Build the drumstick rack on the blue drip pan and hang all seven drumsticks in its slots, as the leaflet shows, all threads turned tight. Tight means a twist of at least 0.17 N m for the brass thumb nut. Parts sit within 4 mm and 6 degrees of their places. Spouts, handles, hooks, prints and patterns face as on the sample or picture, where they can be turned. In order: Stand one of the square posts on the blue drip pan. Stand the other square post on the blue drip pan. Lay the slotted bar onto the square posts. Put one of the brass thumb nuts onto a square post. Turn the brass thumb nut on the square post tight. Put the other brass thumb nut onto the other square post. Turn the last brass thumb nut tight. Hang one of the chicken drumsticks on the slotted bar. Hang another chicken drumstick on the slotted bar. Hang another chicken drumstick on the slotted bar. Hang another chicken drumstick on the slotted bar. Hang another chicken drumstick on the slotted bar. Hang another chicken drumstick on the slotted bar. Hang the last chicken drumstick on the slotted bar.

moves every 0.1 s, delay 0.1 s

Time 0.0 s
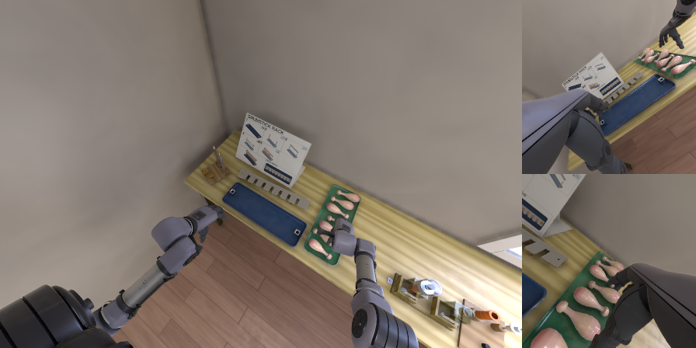C557 R584726316500600500555500583096t515488623i526605624m505606625r484606622l460602603e560624235 L455685309500600500444500417096t515512623i526395624m505394625r484394622l460398603e394641223

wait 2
Lr501511501l500502501
Lr504542494l505524507
Lr505563467l511553495
Lr504552447l512561467
Lr501524456l507540453
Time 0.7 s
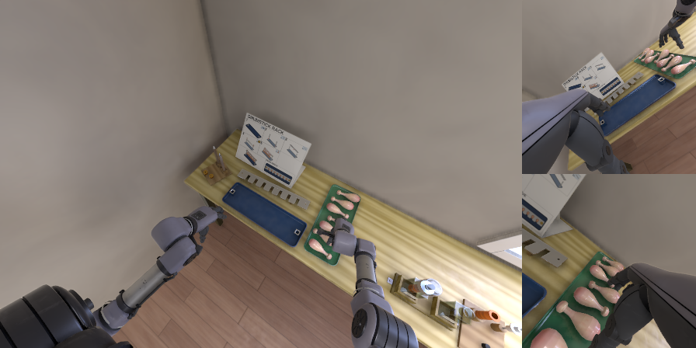C557 R584726316500600500555500583096t515488623i526605624m505606625r484606622l460602603e560624235 L455685309500600500444500417096t515512623i526395624m505394625r488436614l466424610e394641223

Lr500504478l502511465
Lr500501493l499498484
Lr500500495l500499494
R506499502503501498500e495512491 L498504505499500498500t500497501i500503501m500504500
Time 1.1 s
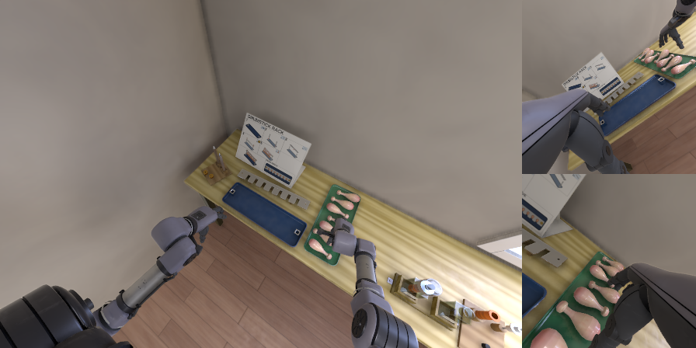C557 R584726316500600500555500583096t515488623i526605624m505606625r484606622l460602603e560624235 L455685309500600500444500417096t515512623i526395624m505394625r489461570l473462563e394641223

R514495504509502494500e490526478 L493511512498499495500t500493501i499507501m500507500r500499498
R517489501512503492500e483536465 L488515517497497493500t500490501i499510501m500510500l500500499
R516482496513503491500 L485516519496495491500t500489501i499510500m500511500
R516478492514503490500 L484516521496494489500t500489500i499510500m500511500
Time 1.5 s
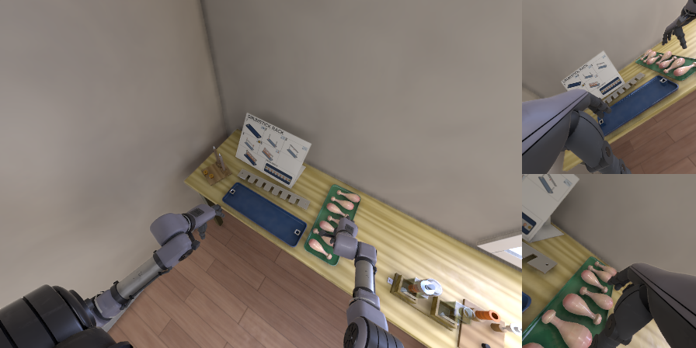C558 R590726318507599511556487582096t515488623i526605624m505606625r484606622l460602603e558636226 L454692312506600497447501415089t515506624i525402626m505401625r489460566l473463560e389639227

R513474488514502490500 L480515524496491487500t500489500i499510500m500511500
R511464482515502489500 L471515530496485484500t500489500i499511500m500511500
R506455475515502488500 L460516535496481481500t500489500i499510500m500511500
R500451472514501488500 L453512535499478479500t500489500i499510500m500511500
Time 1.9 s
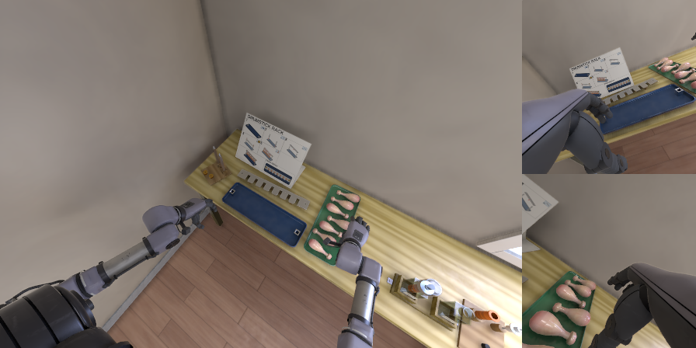C557 R596708312525591533555458572096t515488623i526605624m505606625r484606622l460602603e544649201 L442697326531595493464505407059t515491625i524417626m505416625r489460566l473462560e373624245

R497450472513500489500 L450507534502477479500t500490500i499510500m500511500
R494449470512500490500 L447504531503478478500t500491500i499505500m500505500
R490449470511500490500 L445500528504478477500t500498500i499506500m500505500
R488451472510500491500 L445496524505479477500t500497500m500504500
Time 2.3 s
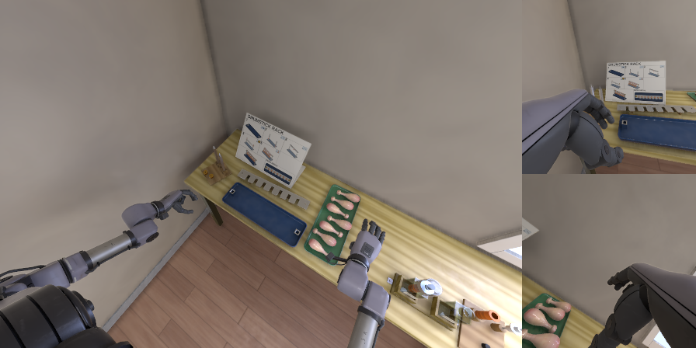C557 R595688301537580547549440563096t515488623i526605624m505606625r484606622l460602603e537653186 L423699340557582506494512401038t515480625i523427626m505427625r489460566l473462560e369619249

R486451472510500492500 L445495521506479476500t500496499i500504499m500503499
R484451472509500492500 L445492519507479475500t501482496i499509498m500508498r500500498l500500498
R484451472508499493500 L448490515507480474500t500498500i500501500m500501500r500499500l500501500
R483452473508499493500 L454489511507480474500t500493498i500504499m500504499r500500499l500500499
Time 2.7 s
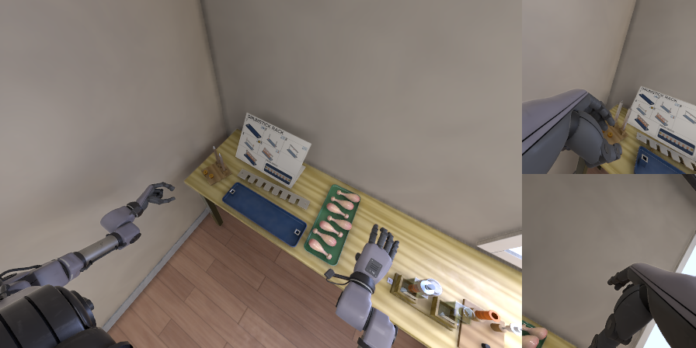C557 R589665289547567558540426554096t515488623i526605624m505606625r484606622l460602603e528654171 L400694351577555533530515406027t515473624i522432625m505432624r489460566l473462559e371621250

R482452472508499493500 L459490507507480474500t499508502i500496501m500497501r500500501l500500501
R481454473508499494500 L464492505508482476500
R482456476508499494500 L473493503507485479500m500497501
R484462479506499495500 L481495502506488484500
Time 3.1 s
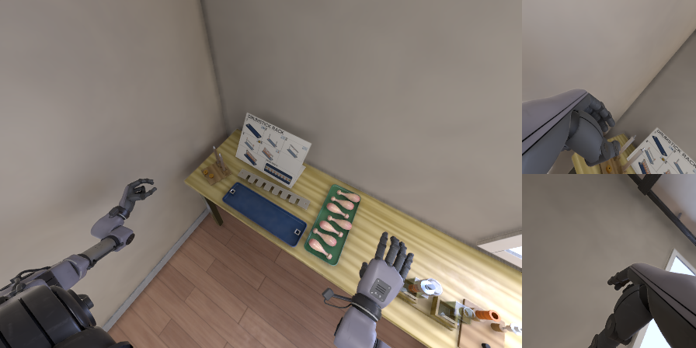C557 R581644277551555566531416545096t515488623i526605624m505606625r484606622l460602603e522652158 L381687356578521558558508419026t515473624i522432625m505432625r489460566l473463559e376627251

R487472484504499497500 L487497501504491489500
R492480489503499497500 L492499501503494492500
R495488493503499498500 L495499500502497495500
R498495498
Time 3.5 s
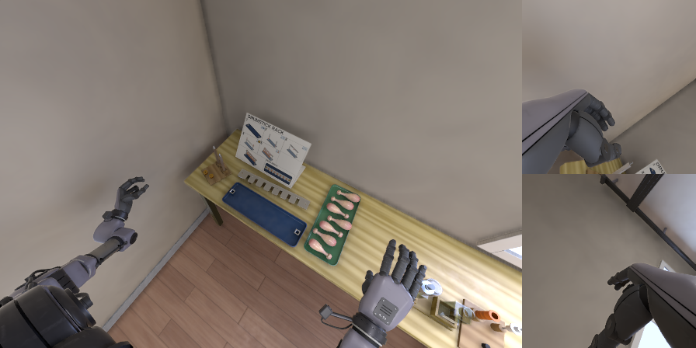C557 R575630270554547570526412539096t515488623i526605624m505606625r484606622l460602603e518649151 L374684357572502570570501428030t515476625i522431626m505431625r489460566l473463559e380630253

R499499500 L500500500500499500500
hold
hold
hold
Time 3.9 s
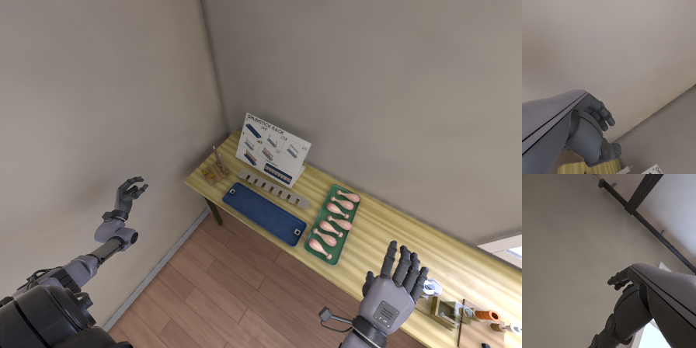C557 R575629269554545571525411538096t515488623i526605624m505606625r484606622l460602603e518649150 L373684357571500571571500429030t515476625i522431626m505431625r489460566l473463559e380631252

hold
B503503497
B512509488
L500499502 B524517475
B536525464
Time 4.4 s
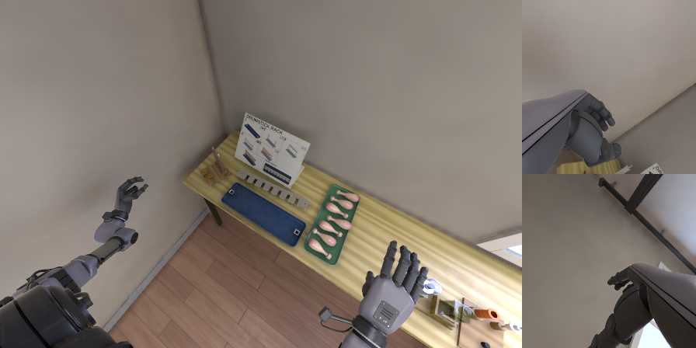C558 R575629269554546571525411538096t515488623i526605624m505606625r484606622l460602603e518649151 L374685358571500570570500429030t515476625i522431626m505431625r489460566l473463559e380630255

B544530457
B548532454
B549533452
B545531455
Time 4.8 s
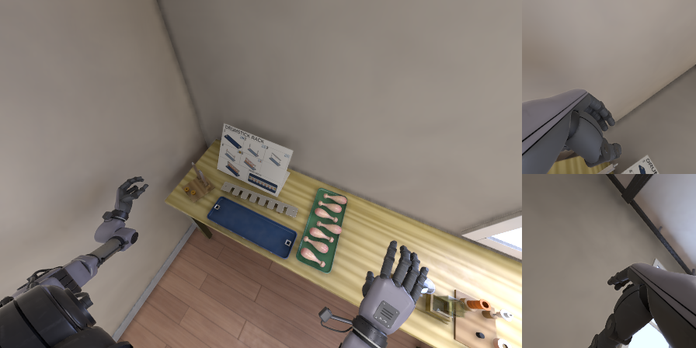C558 R577631266555545570526411538096t515488623i526605624m505606625r484606622l460602603e518650148 L378686357572500569569500428030t515476625i522431626m505431625r489460566l473463559e382632253

B539527461
B530521470
B518513481
B506504493
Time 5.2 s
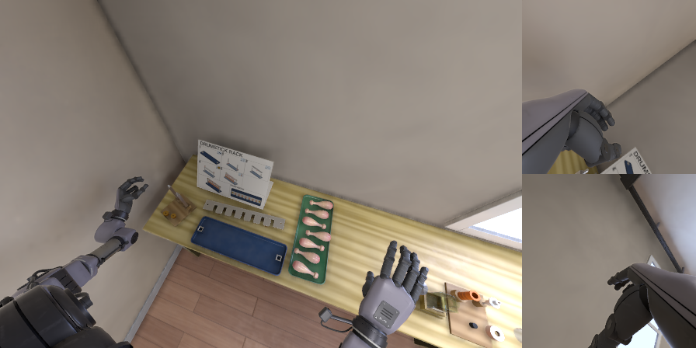C556 R577628275554545571525411538096t515488623i526605624m505606625r484606622l460602603e519649156 L377683365571500570570500429030t515476625i522431626m505431625r489460566l473463559e383630261

hold
hold
hold
hold
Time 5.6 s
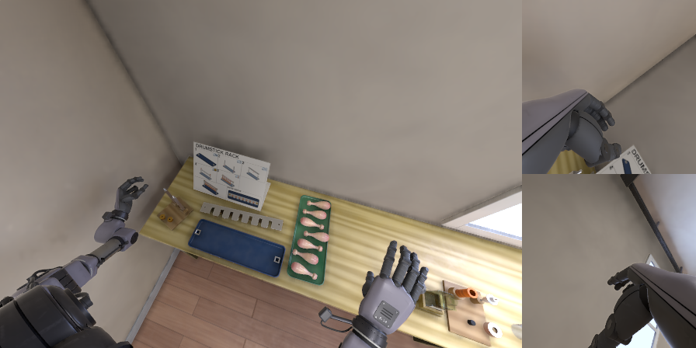C557 R576631270552545572524411539096t515488623i526605624m505606625r484606622l460602603e522651150 L373686354569500572572500431030t515476625i522431626m505431625r489460566l473463559e382633250

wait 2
R500503500e500504500 L500503500e500504500
R500509500e500509500 L500509500e500509500
R500515500e500515500 L500515500e500515500
R500520500e500519500 L500520500e502521501
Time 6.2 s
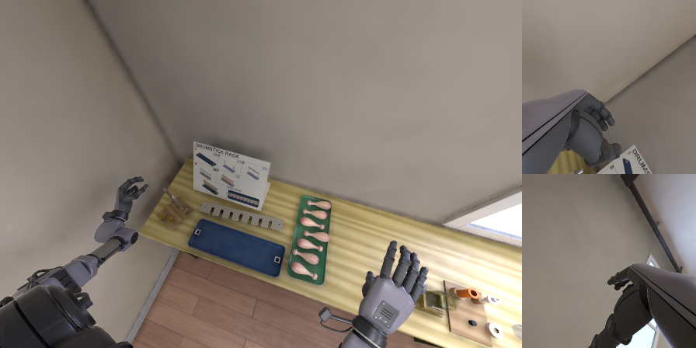C557 R576632270552545572524411539096t515488623i526605624m505606625r484606622l460602603e522652150 L373687354569500572572500431030t515476625i522431626m505431625r489460566l473463559e382634250

R500524500e499520499 L500524500e506525503
R500526500e498520499 L500526500e508526503
R500523500e499520499 L500524500e504524502
R500520500e500520500 L500521500e500521500
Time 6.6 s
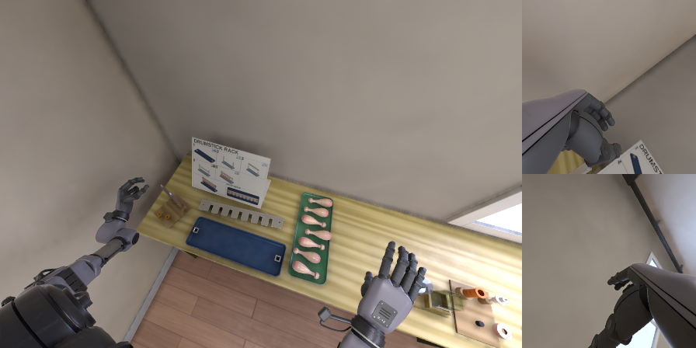C558 R574634267554545571525411538096t515488623i526605624m505606625r484606622l460602603e516653148 L372689355571500571571500429030t515476625i522431626m505431625r489460566l473463559e382637252

R500520500e501520500 L499520500e499520500
R500518500e501520500 L499519500e497518499
R500519500e501521500 L500519500e498519499
R500521500e500521500 L500520500e500521500
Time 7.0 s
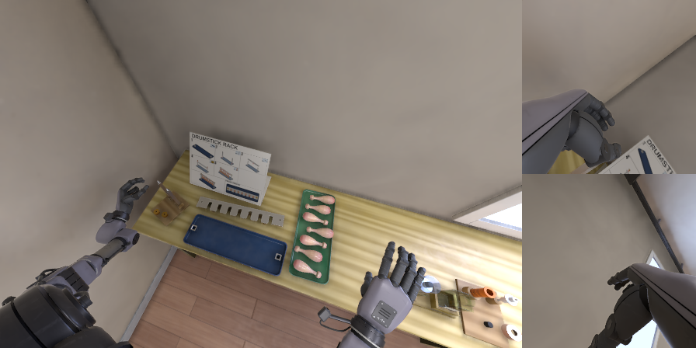C557 R574633271553545572525411538096t515488623i526605624m505606625r484606622l460602603e518651151 L372688357570500571571500430030t515476625i522431626m505431625r489460566l473463559e382635254

R500520500e500520500 L500520500e501520500
R500521500e500520500 L500521500e501521500
R500520500e500520500 L500520500e500520500
R500519500e501520500 L500519500e498519499
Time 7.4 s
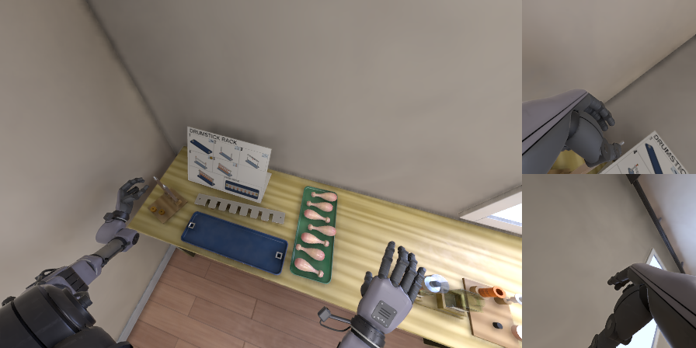C558 R574634270553545572525411538096t515488623i526605624m505606625r484606622l460602603e518652150 L372689356570500571571500430030t515476625i522431626m505431625r489460566l473463559e382635253

R500519500e501520500 L500519500e499519500
R500520500e500520500 L500521501e500521500
R500520500e500521500 L500520500e500520500
R500517500e501521500 L500517500e496517498
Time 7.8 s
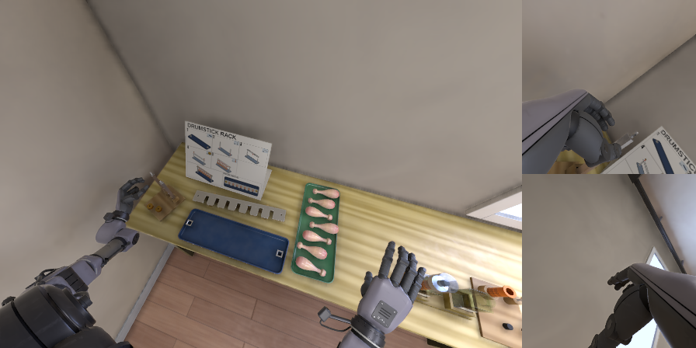C558 R577633269553545572524411538096t515488623i526605624m505606625r484606622l460602603e521652148 L375689354570500572572500430030t515476625i522431626m505431625r489460566l473463559e385635251

R500513500e503520501 L500512500e491512496
R500507500e502512500 L500507500e493506497
R500501500
R500500500
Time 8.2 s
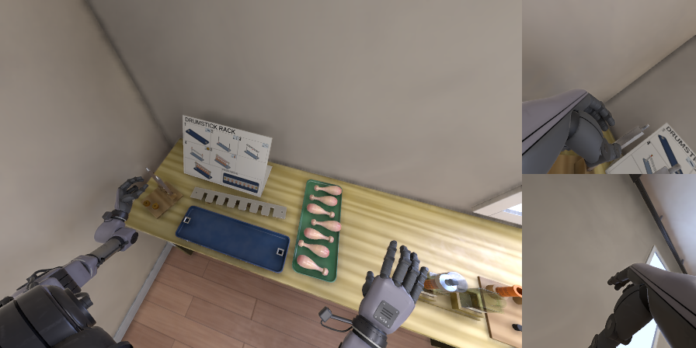C557 R573626273553545572525411538096t515488623i526605624m505606625r484606622l460602603e517647153 L371682359570500571571500430030t515476625i522431626m505431625r489460566l473463559e378628255

hold
hold
L501500501
L506500507500499500500
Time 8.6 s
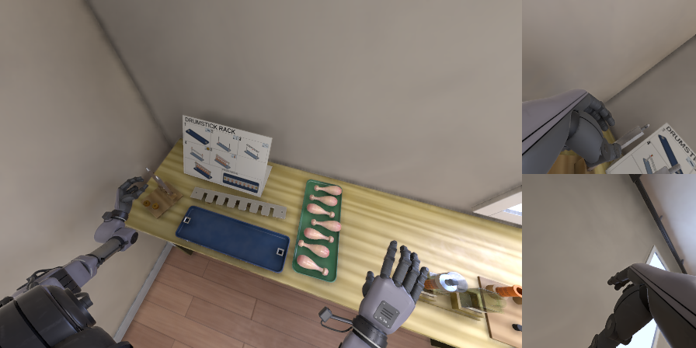C557 R573626273553545572525411538096t515488623i526605624m505606625r484606622l460602603e517646153 L371682359570500571571500430030t515476625i522431626m505431625r489460566l473463559e378628255

L512500513
L514501515500499500500
L514501514500499500500
L512501513
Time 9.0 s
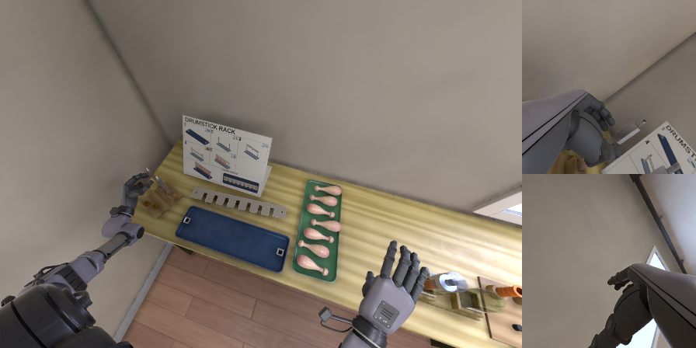C557 R573626273553545572525411538096t515488623i526605624m505606625r484606622l460602603e517646153 L376682364569500572572500431030t515476625i522431626m505431625r489460566l473463559e380629257

L510500511
L506500507
L502500502
hold
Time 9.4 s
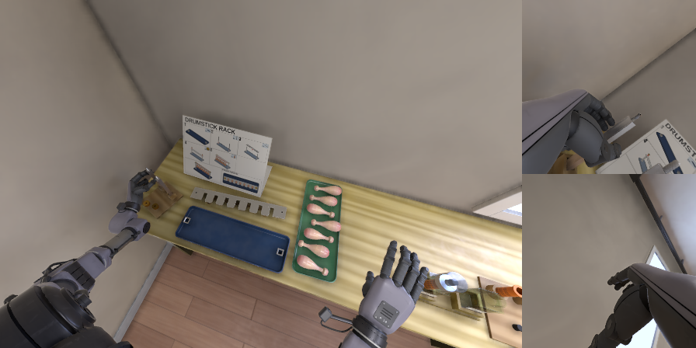C557 R573626273553545572525411538096t515488623i526605624m505606625r484606622l460602603e517646153 L379682368569500573573500431030t515476625i522431626m505431625r489460566l473463559e383631259

hold
Lt500496500i500503500m500501500
Lt500493500i499506500m500505500
hold
Lt500494500i499506500m500505500
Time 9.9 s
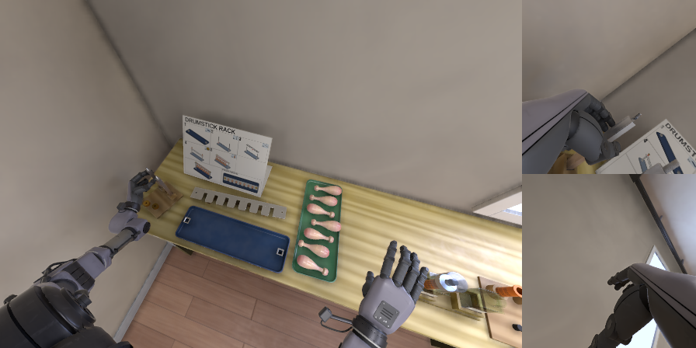C557 R573626273553545572525411538096t515488623i526605624m505606625r484606622l460602603e517646153 L379682368569500573573500431022t515471625i522435626m505434625r489460566l473463559e383631259

Lt500495500i499506500m500505500
Lt500495500i499506500m500505500
Lt500495500i499506500m500505500
Lt500500499i500501499m500505500
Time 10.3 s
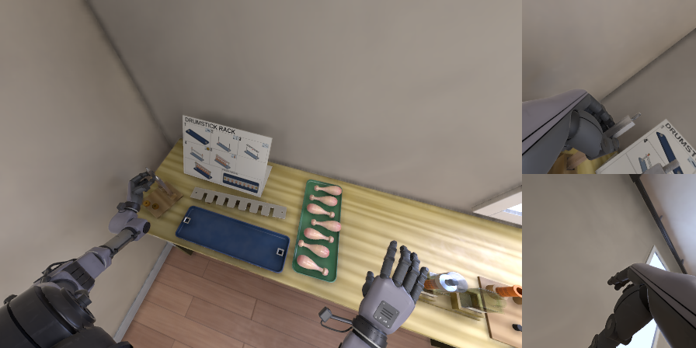C557 R573626273553545572525411538096t515488623i526605624m505606625r484606622l460602603e517646153 L379682368569500573573500431012t515467625i522440626m505440625r489460566l473463559e383631259

Lt501497499i500504499m500501500
Lt501487496i499507497m500503498r500500499l500500499
Lt502478493i499511497m500506496r500500497l500500497
Lt503474490i499513495m500510495
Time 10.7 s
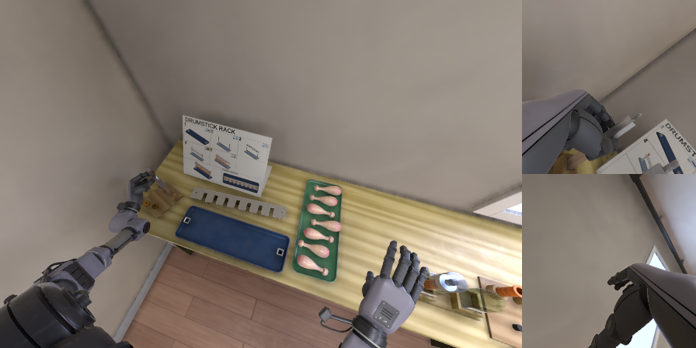C557 R573626273553545572525411538096t515488623i526605624m505606625r484606622l460602603e517646153 L379682368569500573573500431010t515466625i521442626m505441625r489460566l473463559e383631259

Lr500500497
Li499514495r500500497l500500498
L500498500l500500498
L499489500r500500497l500500498
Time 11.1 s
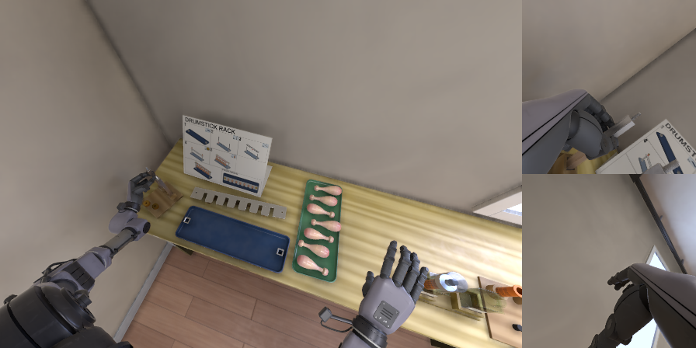C557 R573626273553545572525411538096t515488623i526605624m505606625r484606622l460602603e517646153 L379682368569500573573500431008t514465624i521442626m505441625r489460561l473463556e383631259

L499479500r500499497l500499498
L498473500
L498472496t503477491r500499497l500499498
L497480480502504503500
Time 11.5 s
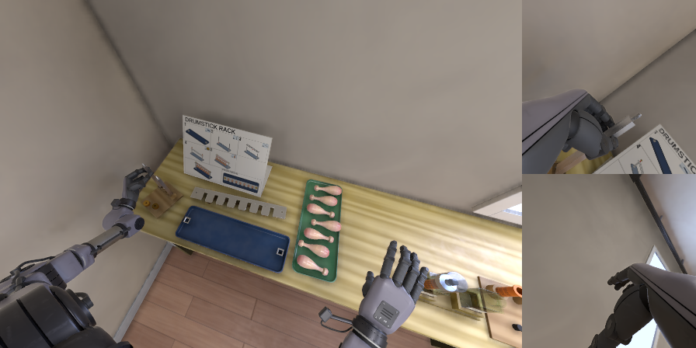C557 R573626273553545572525411538096t515488623i526605624m505606625r484606622l460602603e517646153 L379672368569500573573500431008t514465624i521442626m505441625r488459558l473462553e373622257

L498490462504509504500
L511500452504513501500r500499499l500499499
L527505454503515498500
L541504461503516495500
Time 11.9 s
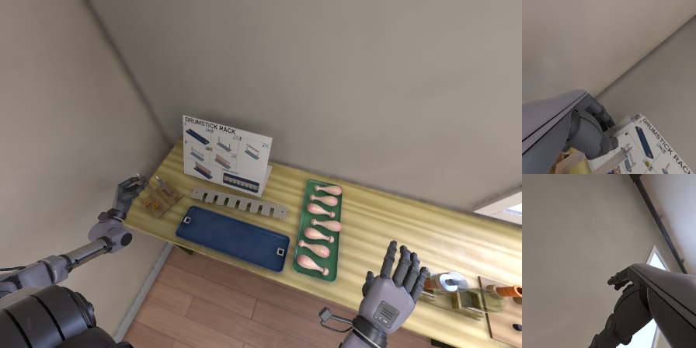C557 R573627273553545572525411538096t515488623i526605624m505606625r484606622l460602603e517646153 L382669351578499562562505422008t514465624i521442626m505441625r488458556l472461552e365613251

L548502468503517493500
L552501474503517493500
L556500478503517494500
L558499480503517496500
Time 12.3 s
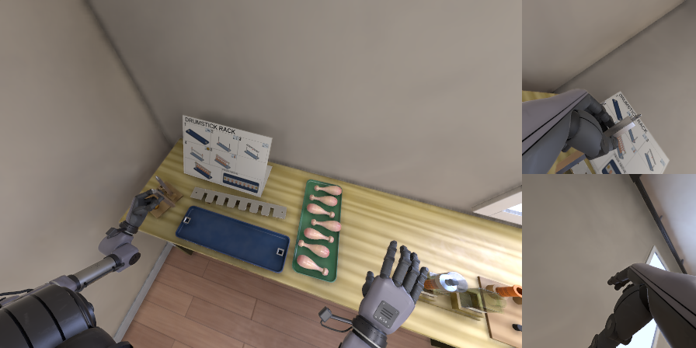C557 R573626273553545572525411538096t515488623i526605624m505606625r484606622l460602603e517646153 L404670336590489541542504409008t514465624i521442626m505441625r488458556l472461552e368619241

L558499482502516497500
L558500482501516498500
L557500482501515499500
L559501481501515499500
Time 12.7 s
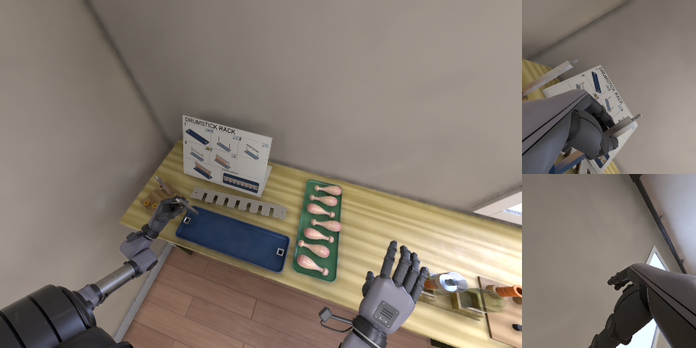C557 R573627273553545572525411538096t515488623i526605624m505606625r484606622l460602603e517646153 L429669327597485518519505402008t514465624i521442626m505441625r488458556l472461552e377628235

L558501482501514500500
L559500481500514501500
L558499481500513502500
L558500481501512503500
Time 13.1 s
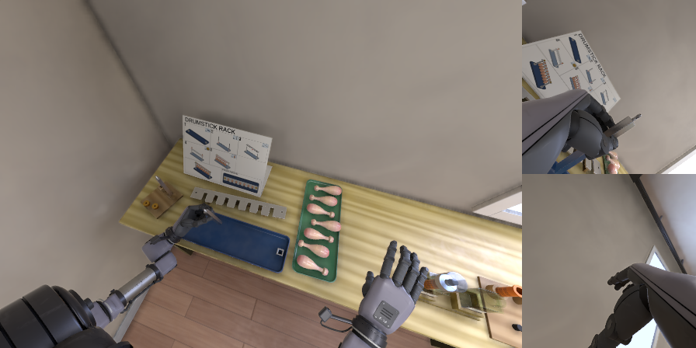C557 R573626273553545572525411538096t515488623i526605624m505606625r484606622l460602603e517646153 L455669317599484498499506400008t514465624i521442626m505441625r488458556l472461552e388636231

L558500482501511504500
L560499481500511504500
L559499481500510504500t505477491r500499500l500499499
L559499481500509505500
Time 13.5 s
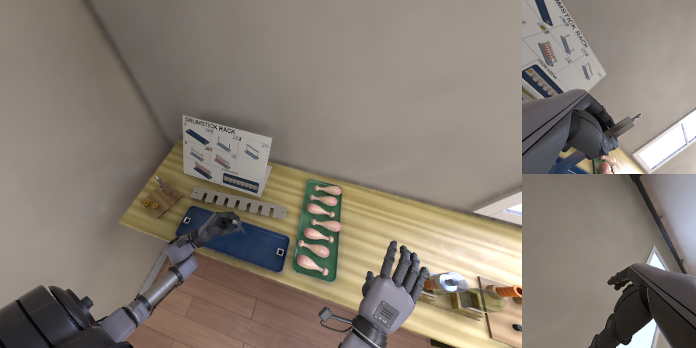C557 R573626273553545571525411538096t515488623i526605624m505606625r484606622l460602603e517646153 L480669308598489482483506402008t514465624i521442626m505441625r488458556l472460552e402643227

L559499481500508505500
L556500482499506505500
L550501484499505505500
L540501488499504505500
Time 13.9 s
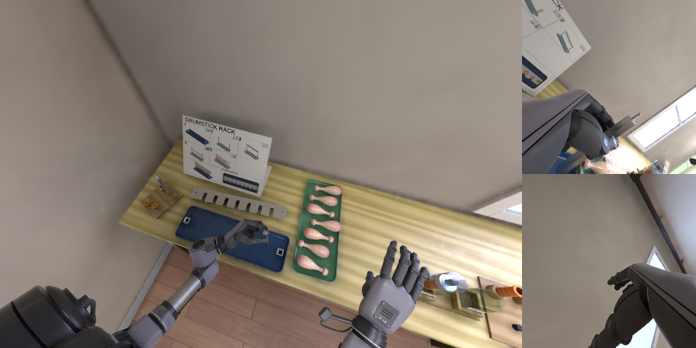C557 R573626273553545571525411538096t515488623i526605624m505606625r484606622l460602603e517646153 L504670299596495472472503404009t515465624i521442626m505441625r488457556l472460551e417648223

L529501492498502504500
L519501495499501503500
L512501497500501502500
L506500499
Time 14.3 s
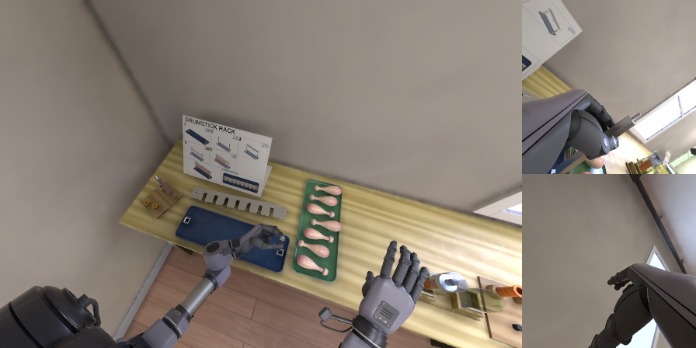C557 R573627273553545572525411538096t515488623i526605624m505606625r484606622l460602603e517646153 L516670295595500469469500405009t515465624i521442626m505441625r488457556l472460551e427649221

L502500500
L501500500
hold
hold
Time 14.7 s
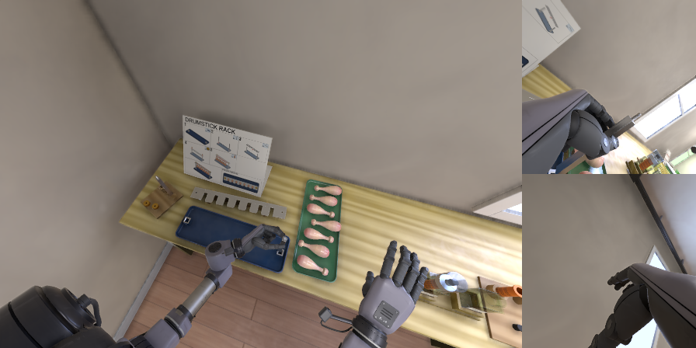C557 R573626273553545572525411538096t515488623i526605624m505606625r484606622l460602603e517646153 L517671295595500469469500405009t515465624i521442626m505441625r488457556l472460551e428649221

hold
L500501500
L500504499499499499500
L501505498
L501505498500499499500t503477491i499515494m500510495
